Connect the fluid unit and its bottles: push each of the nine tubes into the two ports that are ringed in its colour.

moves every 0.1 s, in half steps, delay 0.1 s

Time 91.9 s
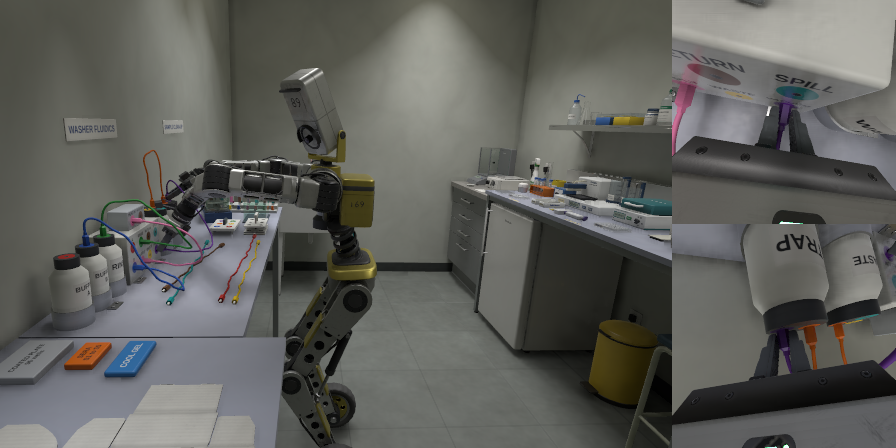C514 R335577654429553454555501417015e436550715 L351611593445583497494500600015e419542538

R501502498 L500498500
R501498498 L503498499
R500496500 L504498500
hold
hold
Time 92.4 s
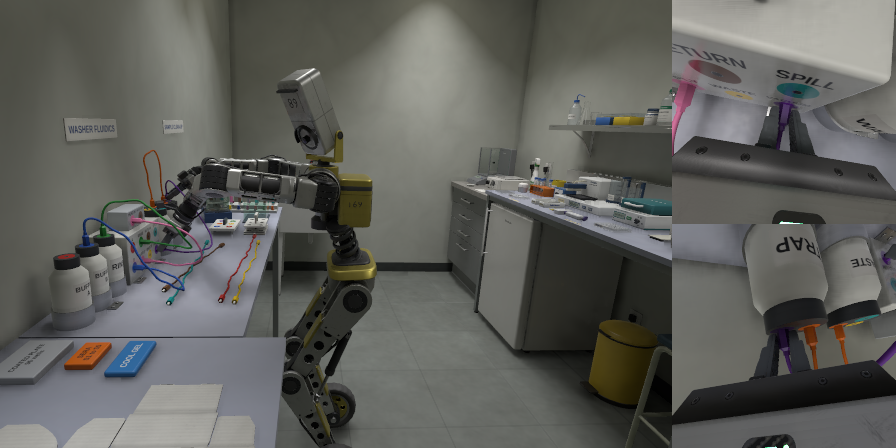C514 R335577654432558455555500417015e435549714 L351611593442582497494500600015e419541537

hold
L502498501
hold
hold
hold
L500498500
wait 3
R503496499499500502510 L500498500500500500510
R503496499499500502508 L500500500500500500508
hold
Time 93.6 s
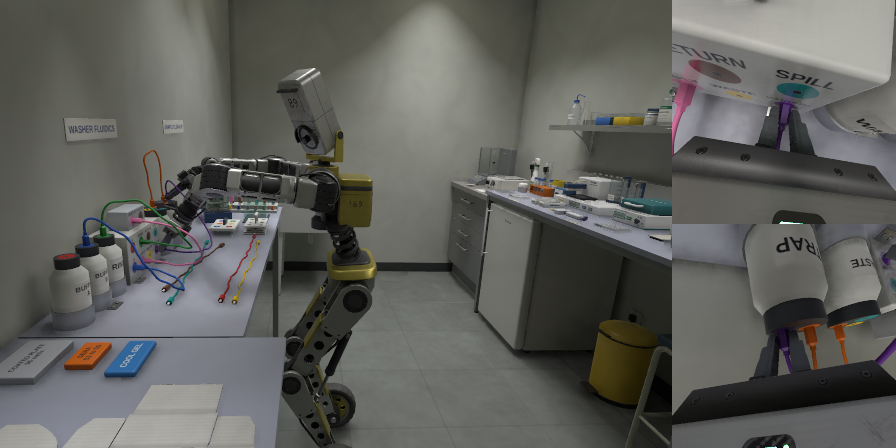C514 R335577654432558455555500417017e435549714 L351611593443582496494500600021e419541537

hold
hold
R510494506 L512488500
R525482517 L525470501
R532478517506496497500 L527458502500492500500
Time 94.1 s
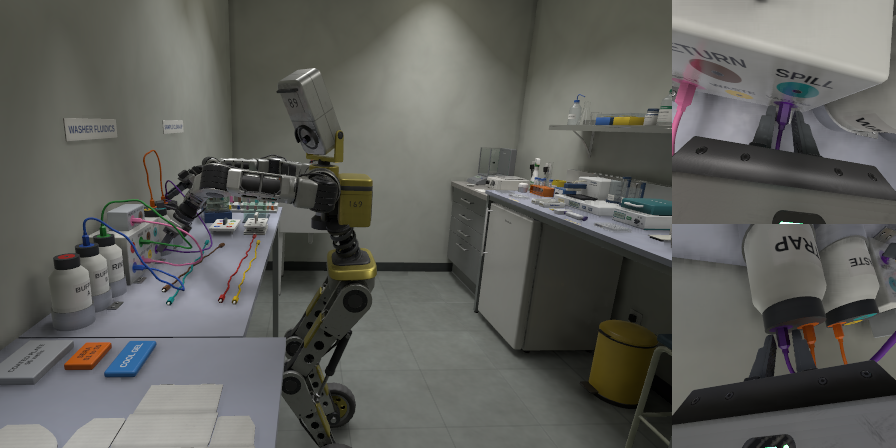C514 R336576654432558455555500417023e436549715 L352610593443582496494500600023e419540537

R533490508514490492500 L522456502500482500500
R538502502522488490500 L525444501500472500500
R553510501527486486500 L537422496500466500500
R564512501528484484500 L550410490500464500500
R568518503528484484500 L556414480500464500500
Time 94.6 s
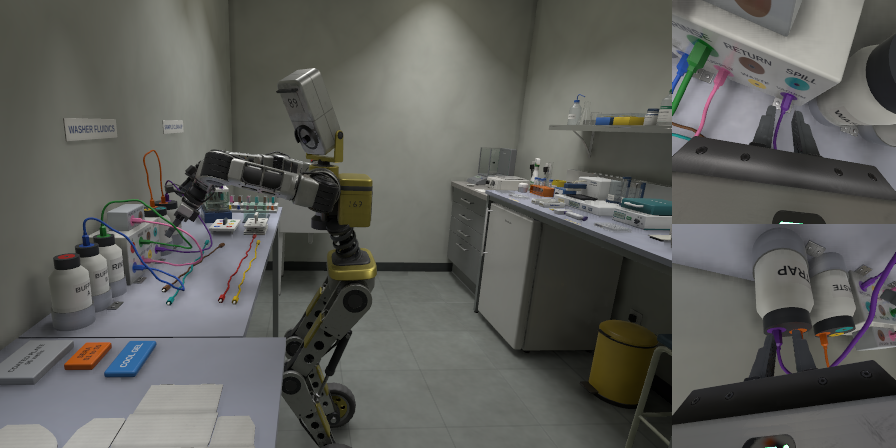C514 R347574657440569459562508422023e440545718 L360595593444582486475500597023e421531538

R567522505529484487500 L560424468500464500500
R565520504529484487500 L568432459500464500500
R563520503530484485500 L573444448499464497500
R563522503528484484500 L575460440499464497500
R563524503528484484500e503484499 L576476431500462500500
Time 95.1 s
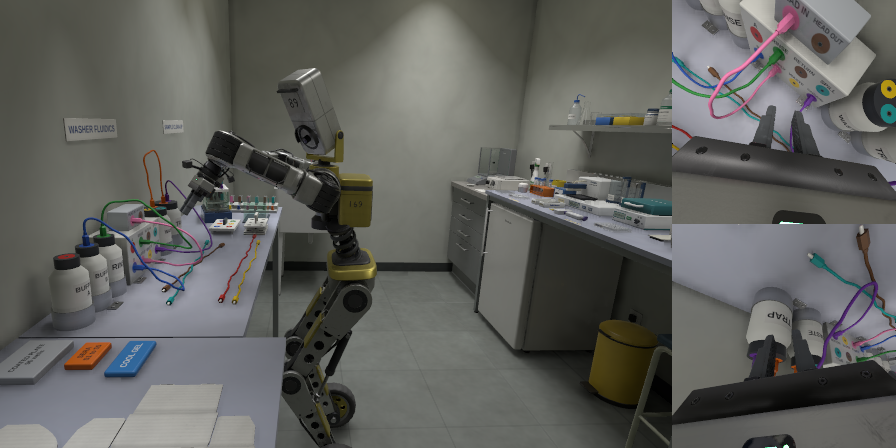C514 R365579658456585472575518436023e443542720 L378574584452582468445499583023e427518533

R565524504527484486500 L576490426500462500500e529478454
R565524504529484487500 L573502423500464500500e530480453
R562526504530484485500 L573512420499464497500e536476454
R562526502528484484500 L569522418499462497500e536484454
R563526503528484484500 L567528418501462498500e530500448
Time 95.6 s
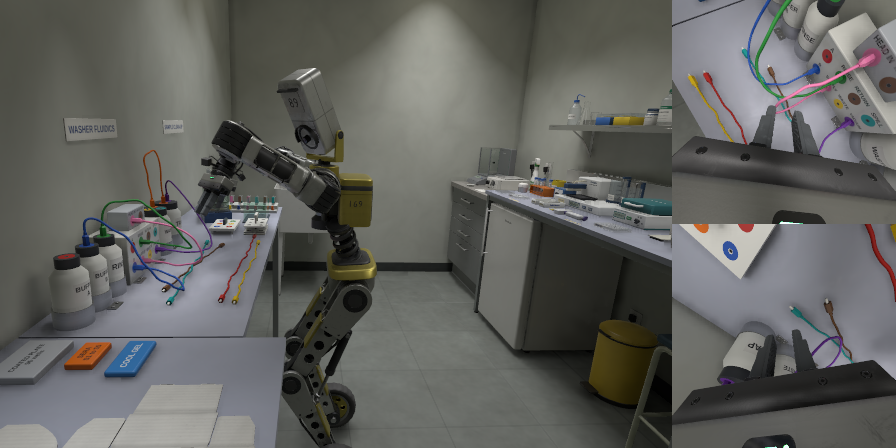C514 R381585659469595489585522452023e444539720 L396572566463581455422499563023e435511521

R563526503529484487500 L565534420501462498500e526512448
R563528500529484487500 L563540421500464500500
R563530500528484484500 L557544422500464500500
R561530499528484484500 L555548423501464498500
R560530500528486484500 L553552422499464497500
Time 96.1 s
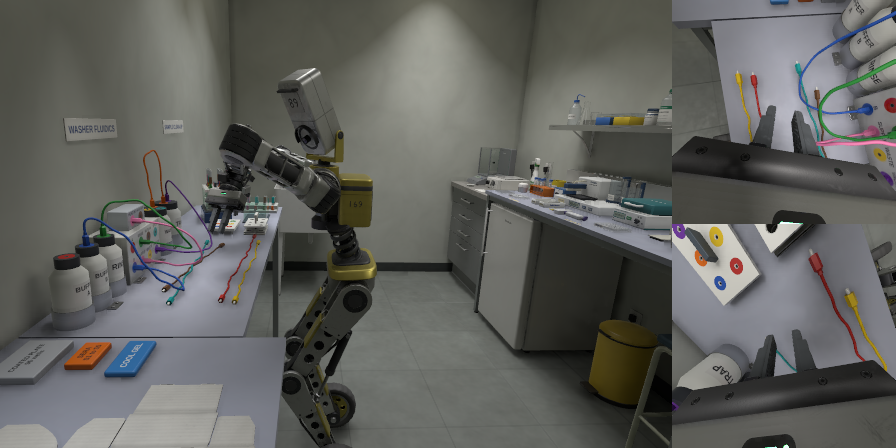C514 R398592659482598511594520472023e440538717 L414580544480582446405499533023e443515506

R561530499529486487500 L552554424498464499500
R560532496529484487500 L548556426500466500500
R559534495527484486500 L545560427500470500500
R555536493528484484500e458494450 L541562431500480500500
R551534493528484484500e456474432 L534562439
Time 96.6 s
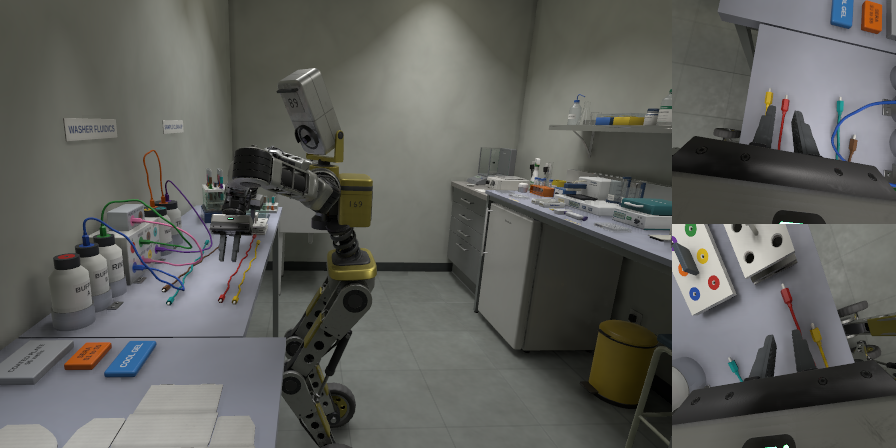C514 R417602659492592538599511492023e431539708 L429597521501582443400499497023e454527490

R538526490526486487500e459470425 L526552452e546548465
R524520491523488488500e465484433 L517536468e536544475
R512512495517492491500e479496457 L507518483e517528487
L501506494e506512497
hold
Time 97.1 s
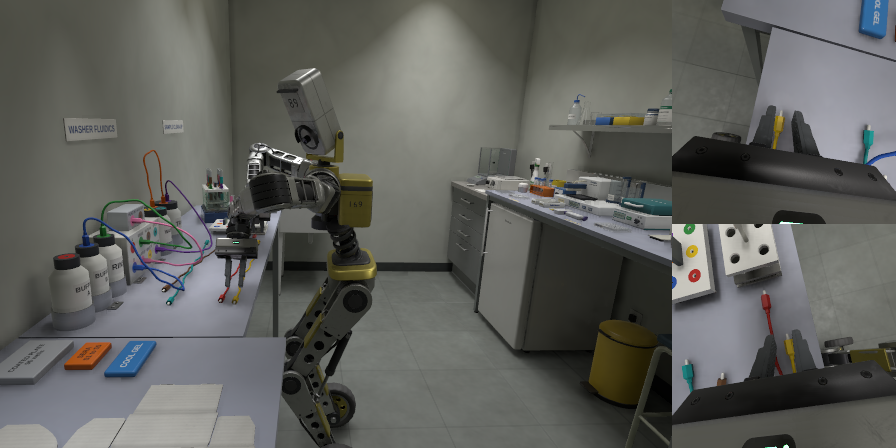C514 R426608657497582557600500506023e421534691 L435609510503582443400500494023e465539481

hold
R501502498 L499502502
R501514494 L499512509
R500528488 L500524516500498500500
R500538488 L500534516
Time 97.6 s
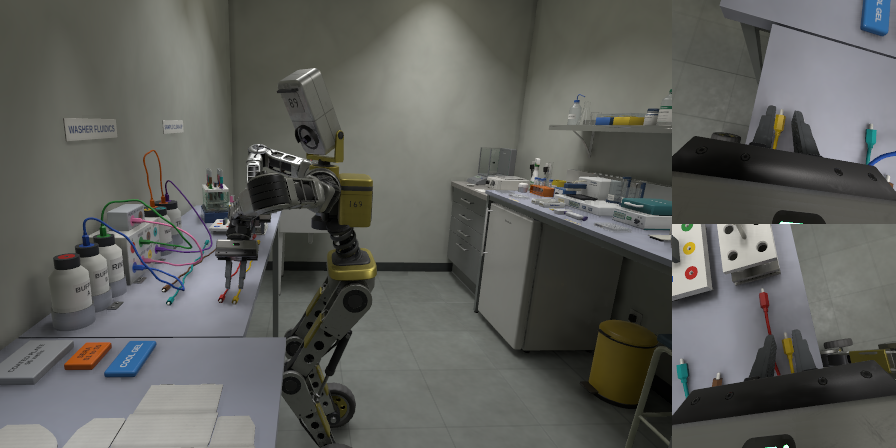C514 R426610656497582557600500506023e421535690 L435610511503582443400499494023e463539482

R501540491 L500538512
R501532494 L499532506501500498500e482518508
R499524497 L499522502e495524501
R500520500 L500518500500500500500
R500516500 L500516500
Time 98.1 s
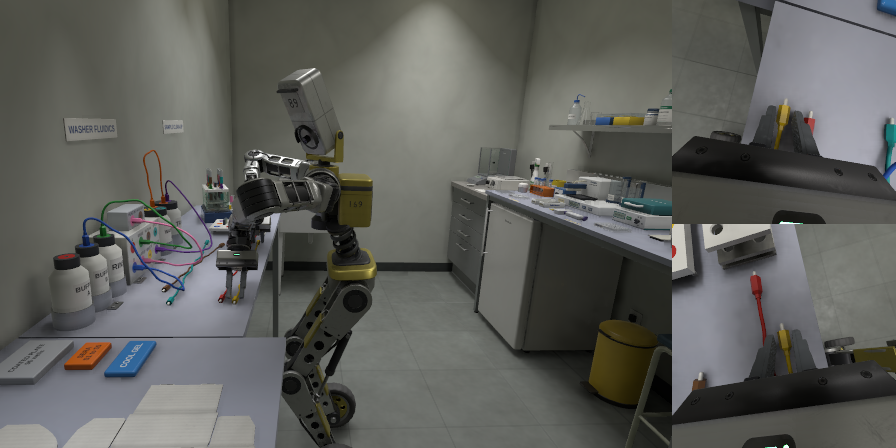C514 R426619654497582557600500506023e418541686 L435619513504582443400500493023e457543484

R500510500 L500510500
hold
hold
R500506500498500499476 L500504500501500498477
hold
hold
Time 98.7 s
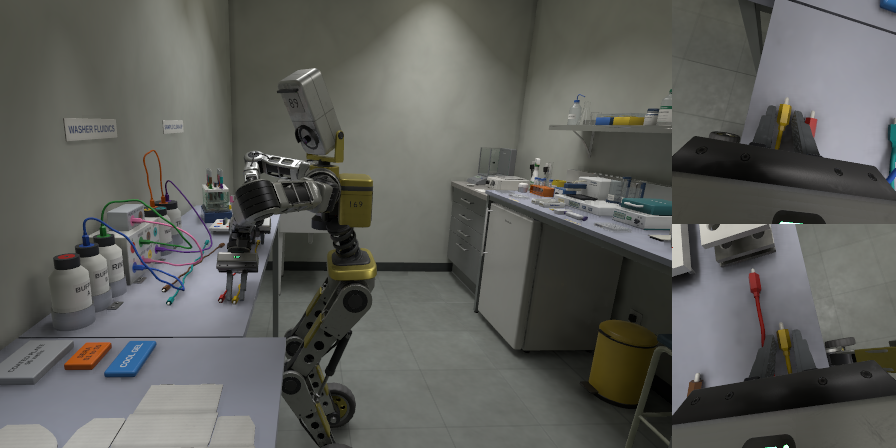C514 R426620654497582557600500506020e418542686 L435620513504582442400500493019e456544485

hold
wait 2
R504490498 L503486502
R506470494497500501500 L504464505
R504440489491506507500 L502434513504506493500
R498420483484512511500 L500412523507514483500
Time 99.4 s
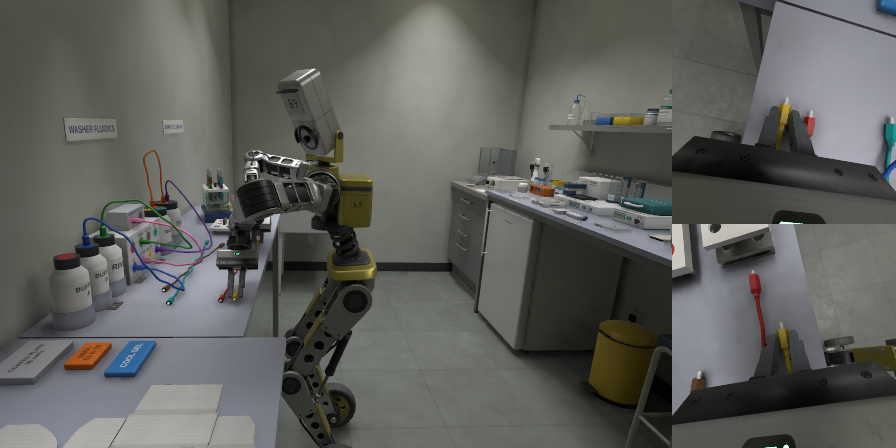C514 R427617653497582556600500506015e418541687 L435617514504582443400501493015e458543484

R490416478477518515500 L498406531509522480500
R482418475474520517500e533448538 L493410540510526483500e496452511
R471424471473520519500e532454533 L486414547510530487500
R461428468474520517500 L479420555511532493500e484440528
R450436466474520517500 L472430563511534497500e480436534
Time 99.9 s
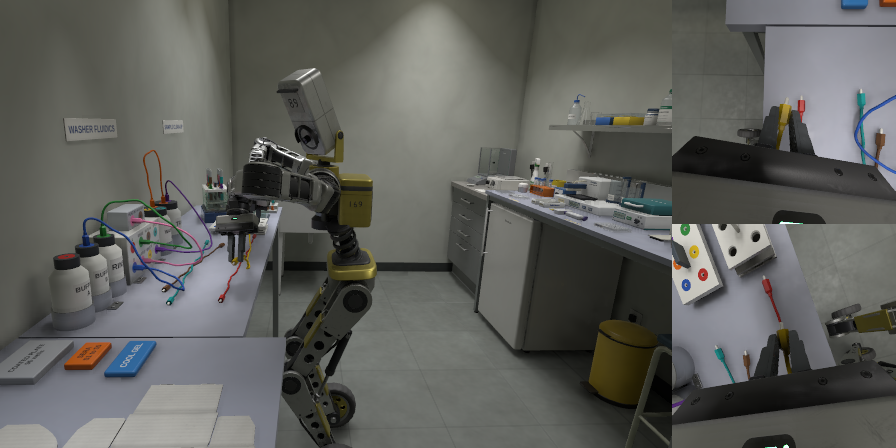C514 R423596647491592539598514489015e426527696 L434592523505586449402514515015e458532486

R444442465473520519500 L465438568509534501500e473442542
R437450465473520519500 L459450573508534502500e466454545
R431456464473518519500 L454458578509534505500e464464546
R427460462473518519500 L449470579508534507500e462472549
R427466462473520519500 L444480579508534507500e462478549
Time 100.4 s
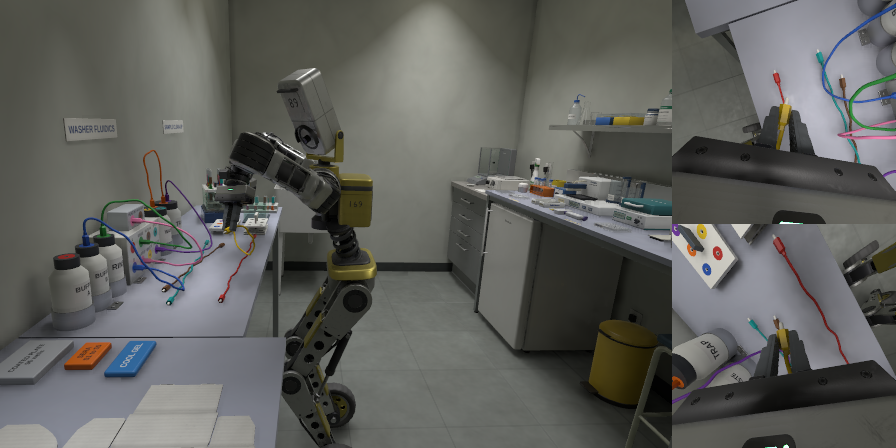C514 R407580638481597517591524466015e430523699 L424576542489590457412511546015e451517497

R426470461473520519500 L438490577507534509500
R424472460473520519500 L437500576507532511500
R426476461473520519500 L434512573506532510500
R426478461473518519500 L429520570506534510500
R424480460473518519500 L428528564504536509500
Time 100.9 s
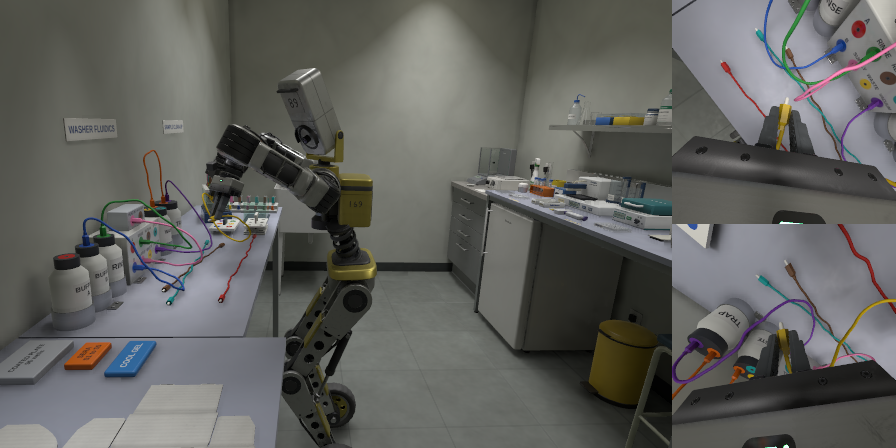C514 R387572627466594498578527443015e428523697 L407575563470590469430502571015e439514511

R423480457473520519500 L427536557503534511500
R422482459473520519500 L428546548503534511500
R422484463473520519500e486506476 L427554541501534510500
R419488468473520519500 L426560531498534511500
R415492478473520519500 L427564522497534510500
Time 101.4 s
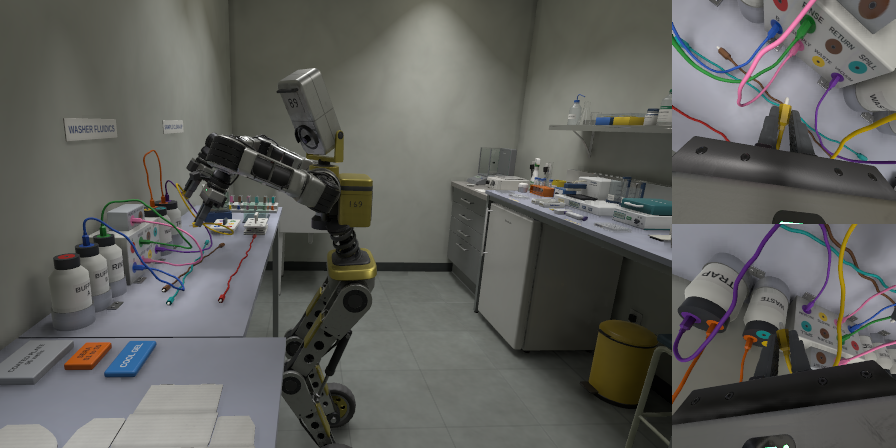C514 R365567616449584483561521424015e424526691 L387585578454587483457495590015e430522520

R412496488473518519500 L429570514495534509500
R412500495474518520500 L431574506493534508500
R417502502473520519500 L438572496493530508500
R427504506473520519500 L446566489494526506500
R447504508475518518500 L462550489495516504500
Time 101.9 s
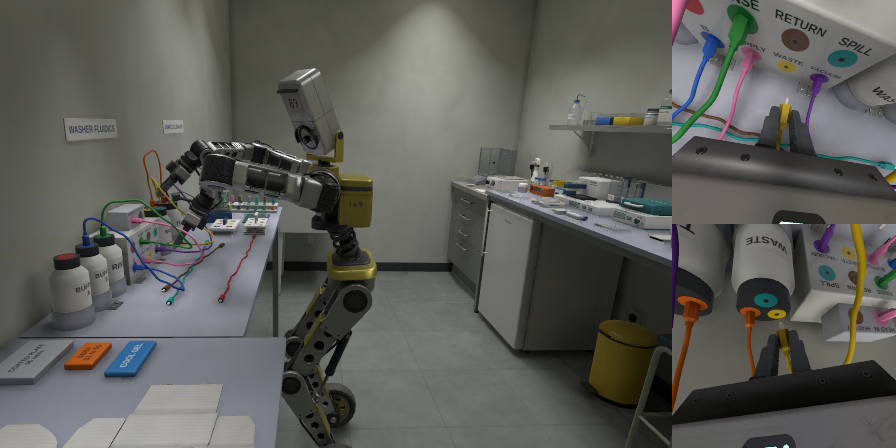C514 R342566613432569475543509410015e420533687 L368603582444583494487498599015e424534522

R466502506480514514500 L476532490
R484500504489508507500 L490514494
R495500501496504502500
hold
hold
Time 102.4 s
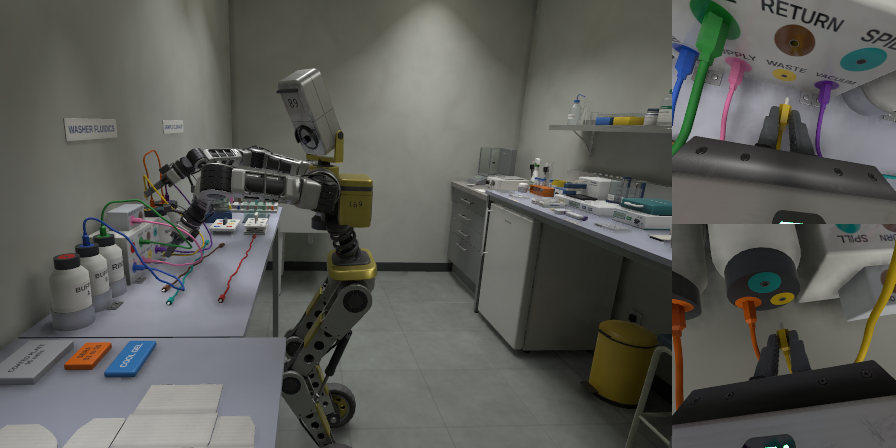C514 R333566614423558473532499405015e419537687 L362611580442582496494500600015e423539522

hold
R504508493 L492500493
R506516490 L485498486
R506524490e500504500 L480500486
R505528496e498504499 L476498490
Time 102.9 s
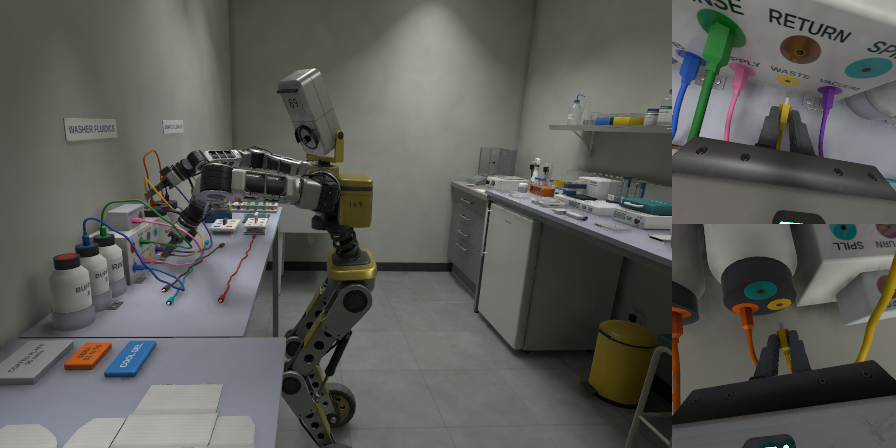C514 R334568613423558473532499405015e419538686 L360611578443582496494500600015e424539522

R504526498 L477500496
R500524500 L479500499
R500524500 L479500499
R500524500 L479498499
R500516500 L487498499500500500500
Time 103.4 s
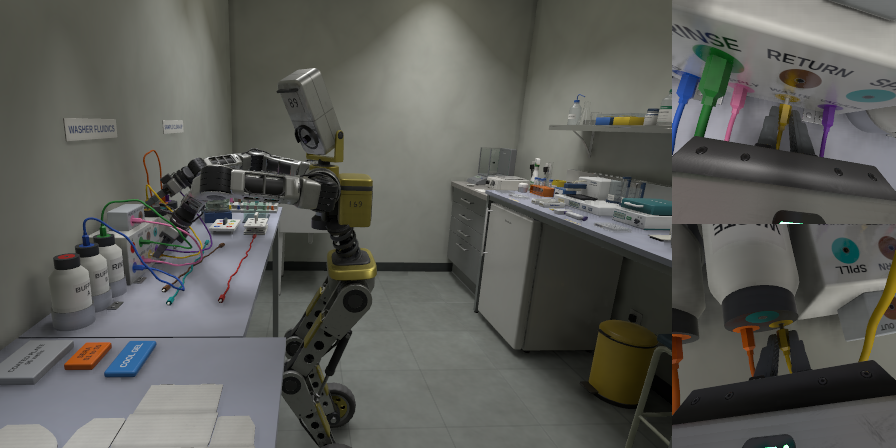C514 R335575612423558473532499405016e418540686 L355611577443582496494500600016e423540523

R500512500
R500510500501500498500
hold
hold
hold
R498522499 L485500498
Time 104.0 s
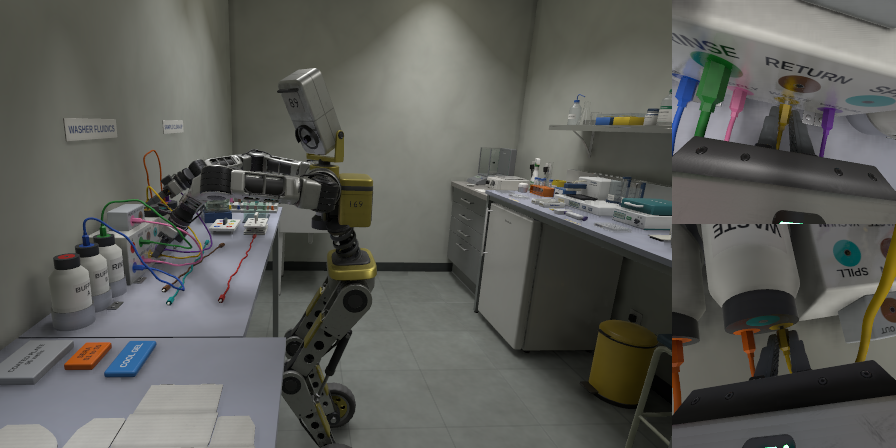C514 R335576612422556474532500405015e418541686 L354611577443582496494500600015e423540524

R498534499 L474502496
R496546500 L468502495
R496558500 L466504494
R496554500 L465504493
R498550499 L466504494
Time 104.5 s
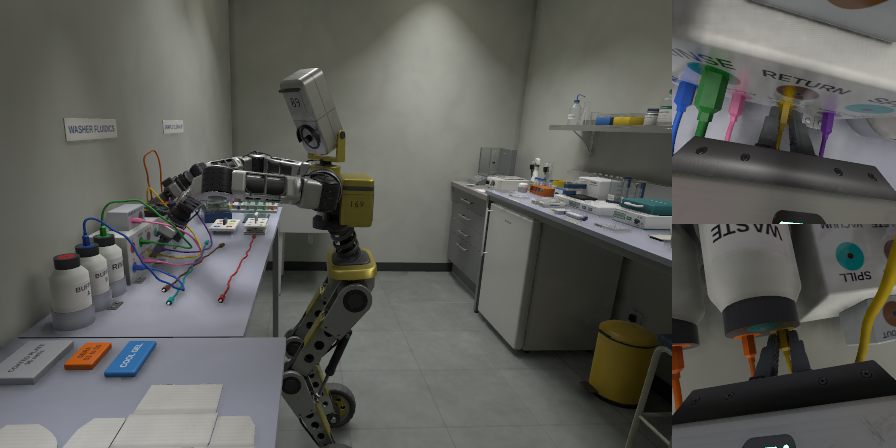C514 R335577612420554473532500405016e418543687 L353611577445583496494500600015e422541525

R501532498 L480502495
R503512499 L494502499
R503504499 L500502500
R503498499 L503500499
R503496499 L503500499
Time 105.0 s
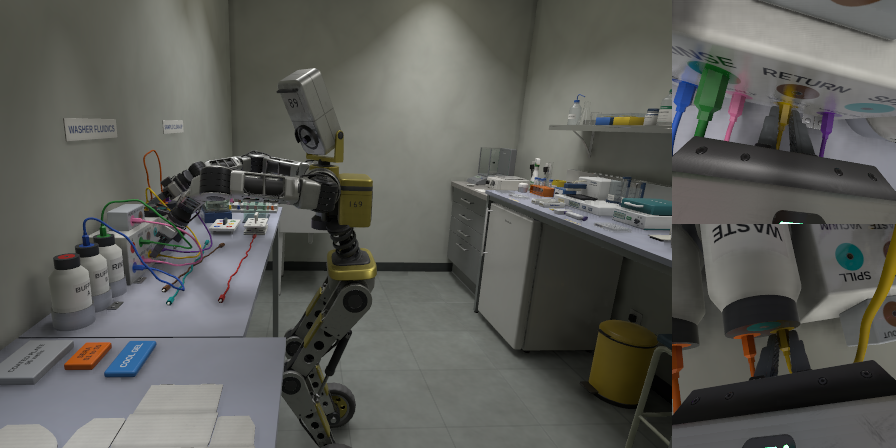C514 R334577612422556474532500405015e418542687 L352611577443582496494500600015e422541524

hold
hold
R502496501500500500510 L504500500500500500510
R502496501500500500508 L504500500500500500508
L503500499
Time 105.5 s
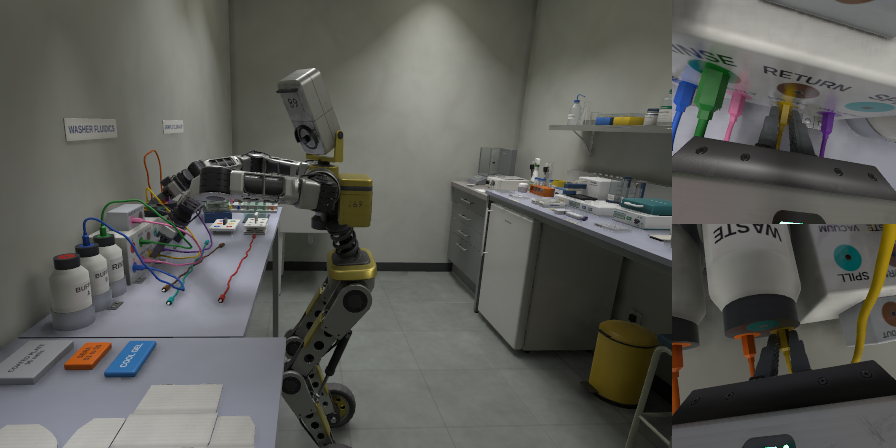C514 R335577612423558474532500405015e418542686 L352611577443582496494500600015e422541524

R500502500
R508496502 L506492501
R525482508e511482520 L518474501
R535478511504496500504 L526462506500500500504
R534488506514488496500 L526464511
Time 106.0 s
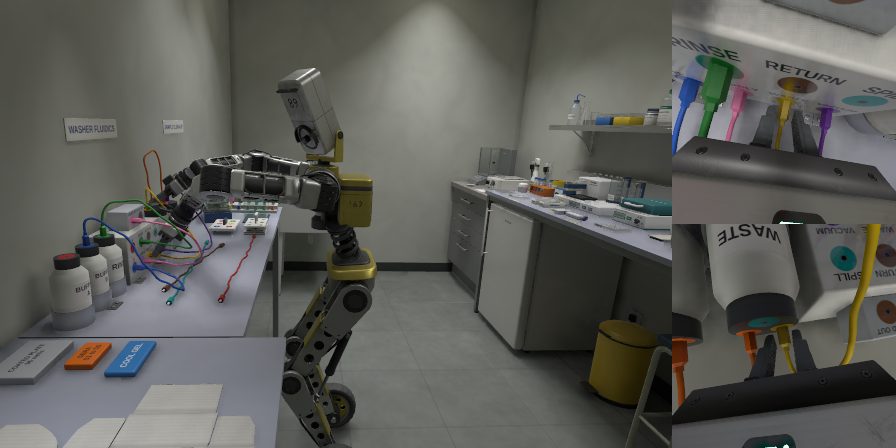C514 R337575613423558474532500405023e419540688 L355608577443582496494500600023e423539523

R538498502523482493500 L528458516
R553498501527478490500 L542440520
R565494504528476491480 L554426518e517448494
R567494505528476491500 L558424511
R567498505529476489500 L561428503498494499500
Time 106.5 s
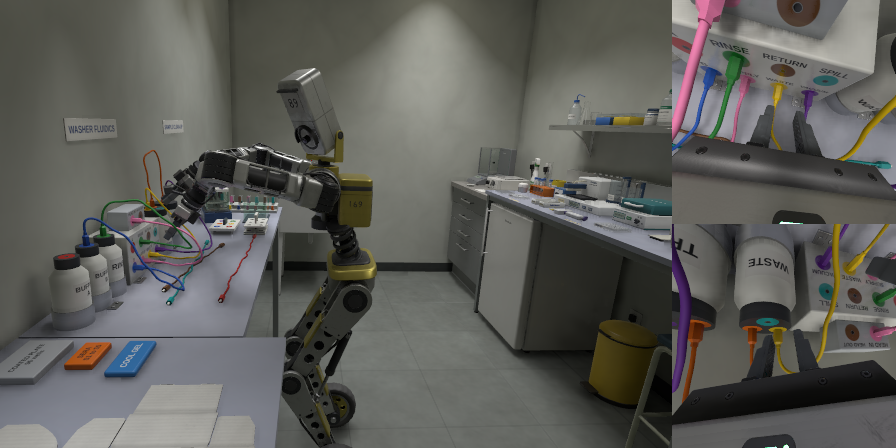C514 R350572614431567474548516414026e422534693 L365594582443582497494500600027e426529521

R566498506529476489500 L564432498499488497500
R567496509528476491500e514472508 L569434494501482498500
R566496511528476491500e515470506 L573438487500478500500
R565500515529476489500e514474508 L575446479500478500500
R565502520529476489500e514480508 L577454468500478500500
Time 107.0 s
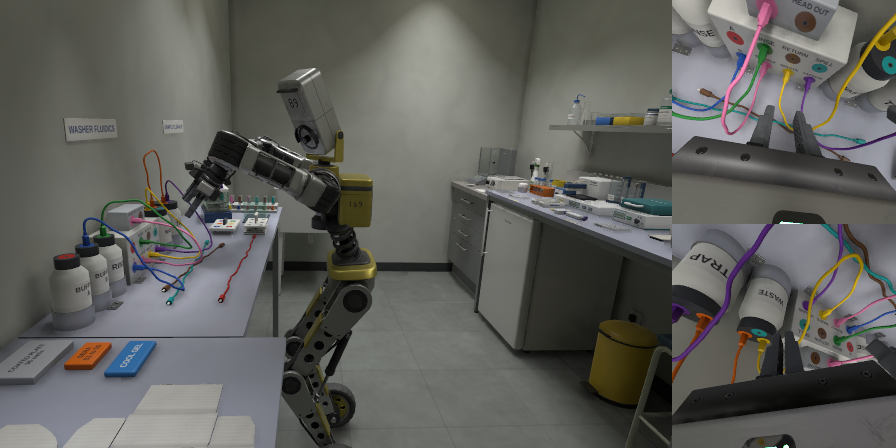C514 R369571616442579479568532434005e426526695 L383575581444582490482500598027e433517518

R562504525528476491500e515482511 L573466455498476499500
R559508530528476491500 L569480441498476499500
R553514536529476489500 L560492429501476498500
R547518542529476489500 L550504418501476498500
R540522547529476489500 L537514413498476499500
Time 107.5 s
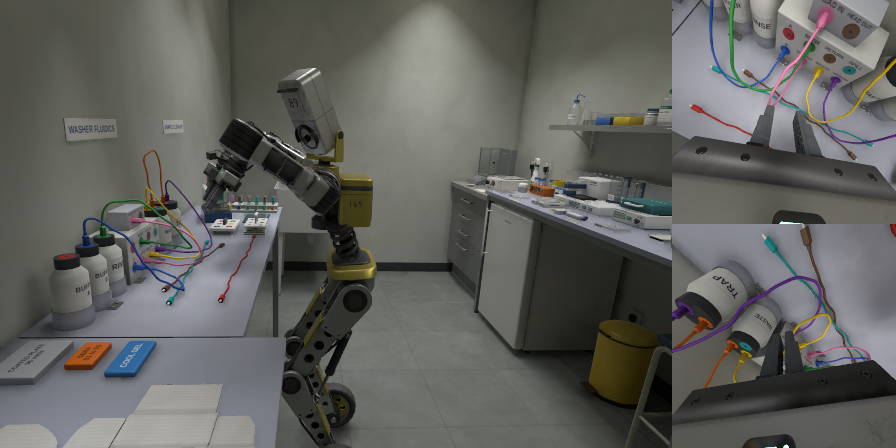C514 R385573624453588490583540461005e430522699 L403567567447582478462500592027e443511509

R535528551528476491500 L529522411498478499500e547524440
R527534553528476491500 L520528410500478500500e550532439
R518536552529478489500 L516532410500476500500
R509540552529478489500 L509536410498476499500
R499544548528476491500 L502540413498478499500
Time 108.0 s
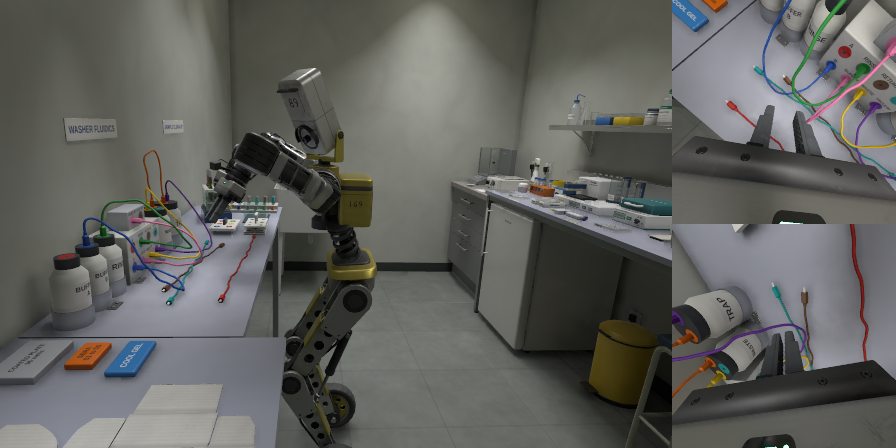C514 R394581638462592505592538493005e433523704 L410573543453582467443500582027e456519492

R490548545528476491500 L499544416500478500500
R481550540528476491500 L495550418500476500500
R472550532528476491500e483506481 L488554421500476500480
R464550525528476491500e477508472 L483558427500478500500
R457546519528476491500 L480564432500478500500
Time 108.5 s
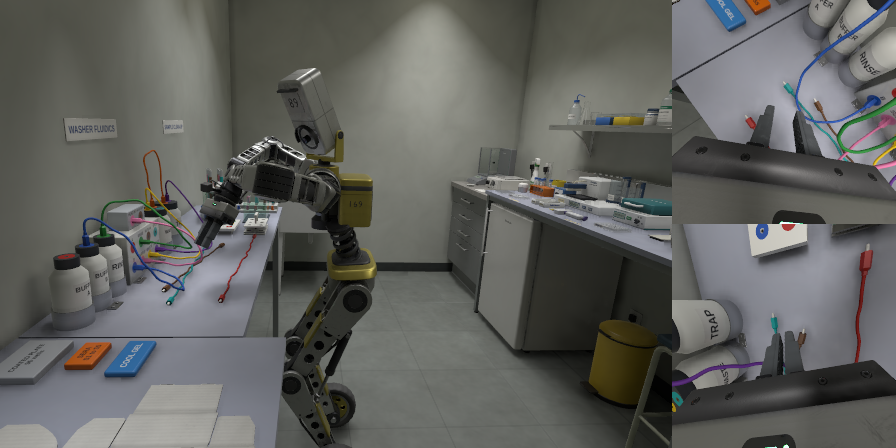C514 R391594649467592522593528523005e431527704 L409586520462582458426500568027e467534481

R453546512528476491500 L474570441498478499500
R452544507528476491500 L472572453497478501500
R453538500528476491500 L470572464499478502500
R462528498527478493500 L475560476502480501500
R473520498525480494500 L482542487500482500500
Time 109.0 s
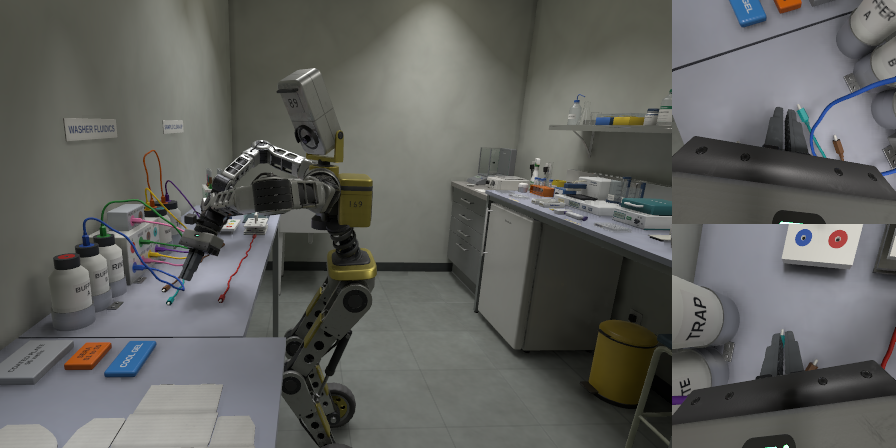C514 R379605652468587537587512547005e423531692 L404603506471582451415501553005e465541481

R485510498516486496500 L490522494500486500500
R494504499 L497508498
R498500499502498501500
hold
hold
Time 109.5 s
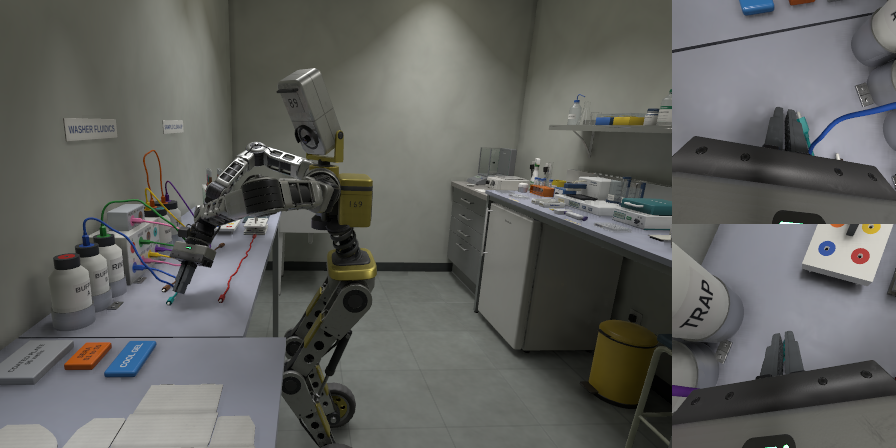C514 R374609652466582546581500559005e419533686 L400611503477582448409501542005e460542483

R501504494498500499523 L492510505499500502523
R503508488 L487520511
R503514483 L479520516
R502516485500498500500 L473514519
R502518485 L469506521
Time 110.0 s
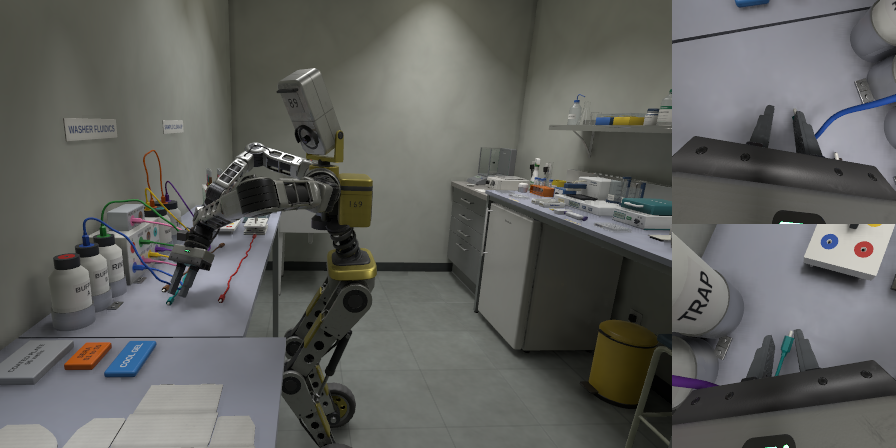C514 R375611649466582546581500559028e419534684 L397614505476582447409500542028e456542485

R501520487 L471504518
R501524491 L481508509502502501500
R500524493500498500500 L491514504
R500518496 L497518501
R501514498 L500518500
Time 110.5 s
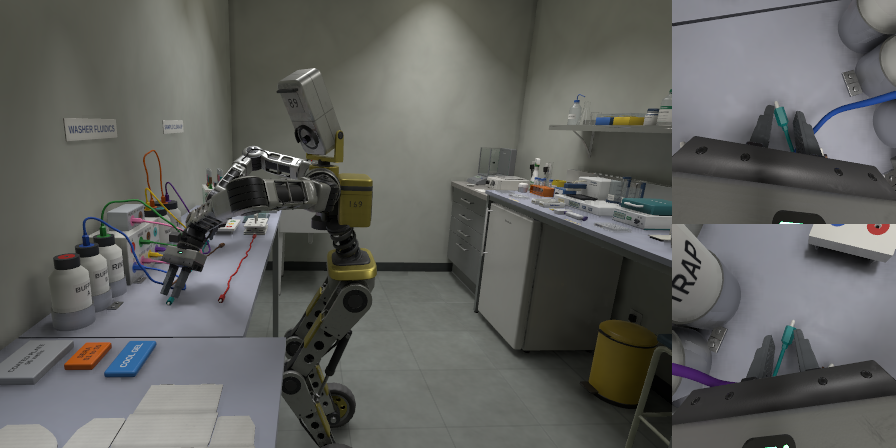C514 R375616646465582545580500560028e417537681 L391617509475582448409500543028e450542489

R500512500 L500518500
R500510500 L500516500500500500472
R500512500
R500512500
hold
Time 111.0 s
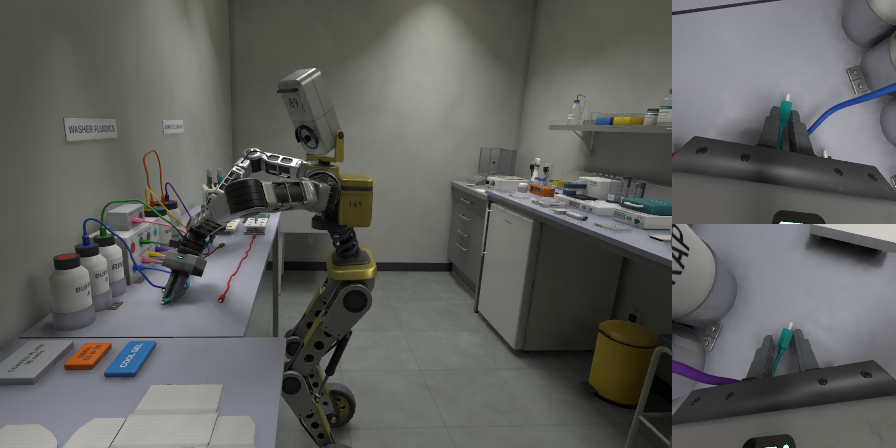C514 R375620646465582545580500561028e416539680 L391620509475582448410499543014e448544489

R498504499
R498504499500500500472
hold
hold
R498504499
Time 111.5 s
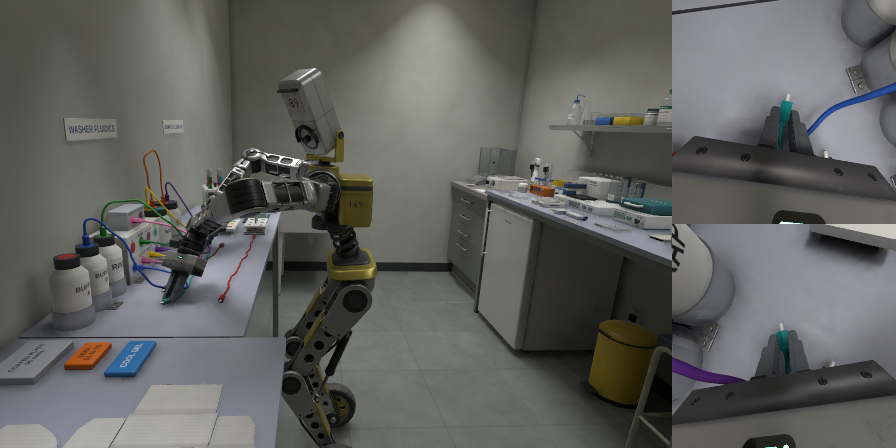C514 R375620646465582546580500560014e416540680 L391620509475582448410499543014e448544489

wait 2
R510496499 L516496500
R522486499 L531482502
R539470500491508504500 L547456507503506499500
R553460501483516506500 L559440509506512501500
R557456501479520508500 L563432511509516501500
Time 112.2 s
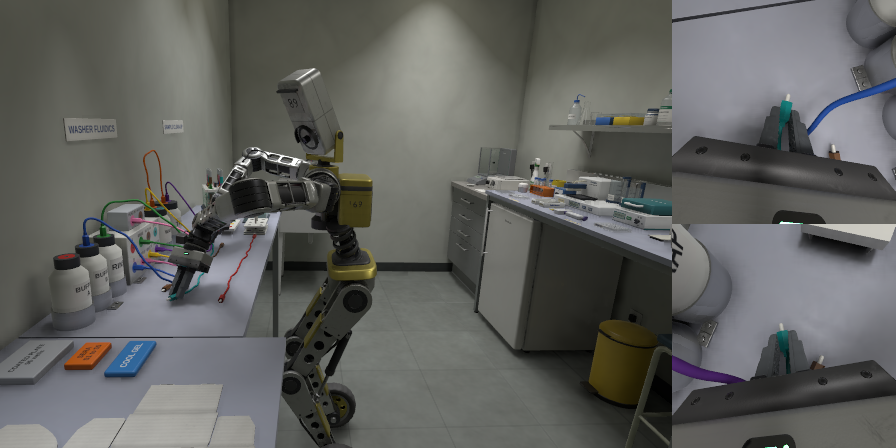C514 R380617646465583544581503559014e417537683 L397615510474582449410499544014e454543486

R555456497478524510500e522470541 L557430513510516499500
R550456497475526511500 L549428515512516500500
R544456496475526511500 L541428517511518502500
R535454495475524511500 L532426521511518502500
R526452492475524511500 L521426524512518503500
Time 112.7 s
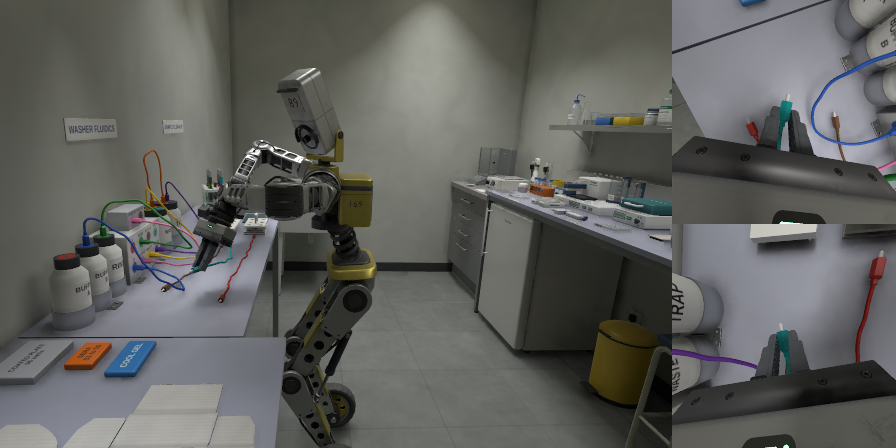C514 R394605645465588532590522537014e424531694 L412596514466586463419493558014e475542478

R520452489475524511500 L512428530513516501500
R514452488475524511500 L507432539513516501500
R507452483475526511500 L501438549512516503500
R501452479475526511500 L496446558511516504500
R489456475475524511500 L489460566511518504500e474460513
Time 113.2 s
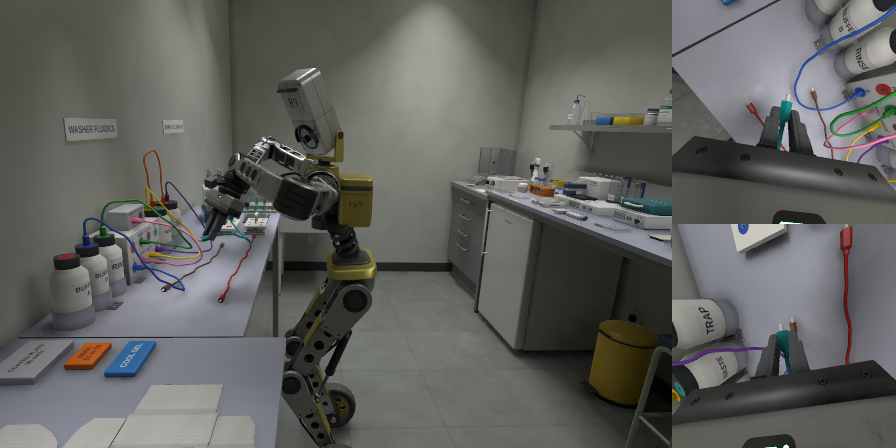C514 R399592642462590519592538508014e430527701 L415577524459589479429484568014e479540477

R478460473475524511500e507486500 L486472571514518504500
R469462470475524511500e501486494 L486482575514516504500
R466464466475524511500 L486492580513516505500
R468466467474524513500 L485500581513516505500
R471468467474524513500 L484506579513516505500
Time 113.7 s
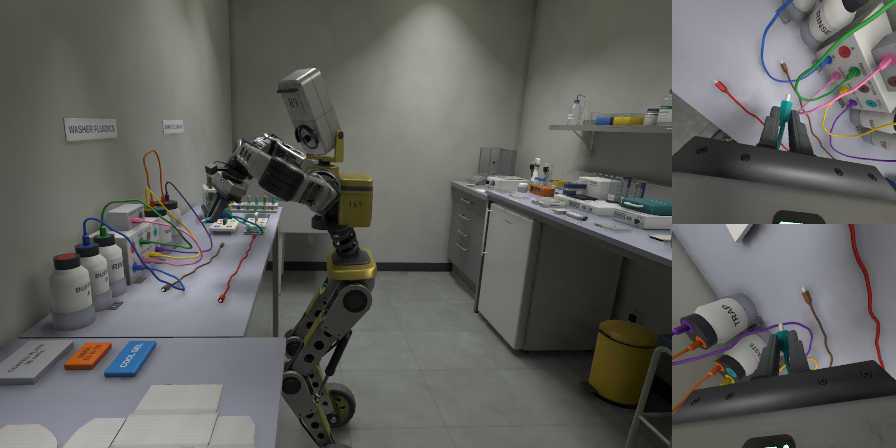C514 R393580634455589508586545477014e431523701 L412570543454589496441473576014e470530482

R473464463474524513500 L482510578513518505500
R473464463475524511500 L478514577514518508500
R468464467477524512500 L474518575513516510500e456488527
R462466470477524512500 L473520574511516509500e454490531
R453472477474524513500 L467522571511516509500e452496534
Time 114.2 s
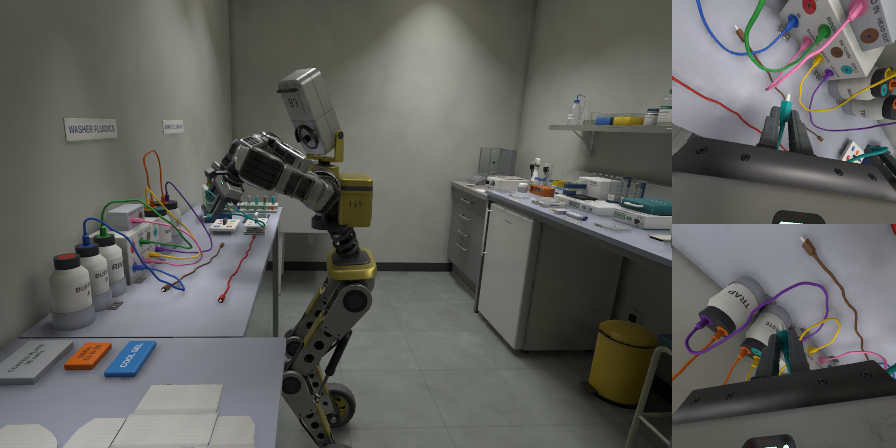C514 R386572626448585499574545450014e429522697 L407572563449585512454462580014e457526489

R446478482474524513500 L463526571511516509500
R440486488475524511500 L459528566510518511500
R438492491475524511500 L456530562509518512500
R439496494474524513500 L449530558509516512500
R439496497474524513500e492510493 L444532553506514513500
